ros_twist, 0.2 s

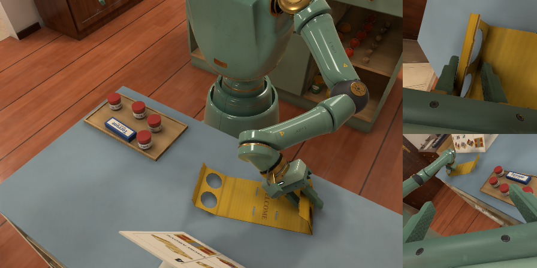R 373 -225 1093, 41 85 -34, 78 -52 -36, 110. L 501 539 809, -13 75 -65, 31 -59 -75, 34. Base. Camera 993 640 1568, -50 -45 -74, -64 77 -4

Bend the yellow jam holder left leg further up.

right_twist: {linear: {x: 0.000, y: 0.000, z: 0.000}, angular: {x: 0.00, y: 0.00, z: 0.00}}
right_gripper: {position: 0.110}
left_twist: {linear: {x: -0.002, y: 0.002, z: 0.002}, angular: {x: -0.04, y: 0.00, z: 0.00}}
left_gripper: {position: 0.035}
cmd_vel: {linear: {x: 0.000, y: 0.000}, angular: {z: 0.00}}
